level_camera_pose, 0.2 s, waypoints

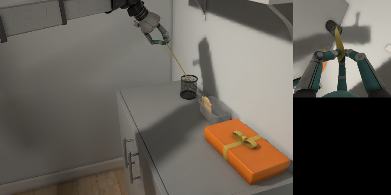R 71 334 1109, 62 76 19, 75 -65 15, 0, tips 0 -10 145, 5 3 146, -5 3 145. Camera 1430, -2 48 88, 100 3 0
R518584527562576519575435515000t500500500i500500500m500500500

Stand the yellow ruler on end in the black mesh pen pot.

R518583527562576519575435515017t500517490i476486480m523487481
